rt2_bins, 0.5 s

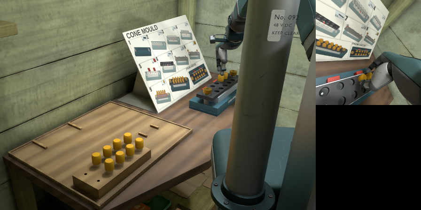R 723 131 112, 0 0 -100, 99 17 0, 15, tips 15 26 124, 15 69 126, 6 43 74. Base. Camera -421 262 515, 89 8 -44, 10 -100 1

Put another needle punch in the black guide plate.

0 52 169 132 128 129 151 214 128 128 128 128 128 128 128 128 128 128 128 128
